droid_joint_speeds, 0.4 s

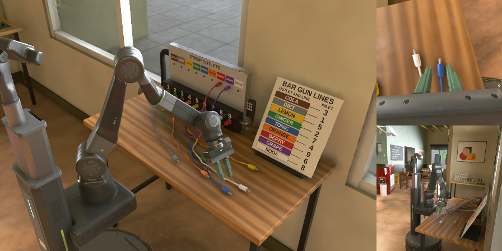R joints 36 32 97 -40 43 90, 385 -422 80, -7 -49 -87, -99 14 0, 27. Torso joints 334. Base. Camera -513 -1095 1061, 59 58 -56, 70 -72 0

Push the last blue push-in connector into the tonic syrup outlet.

[0.03, 0.15, 0.09, -0.18, -0.17, 0.23, 0.75, 0.000, 0.000, 0.000, 0.000]
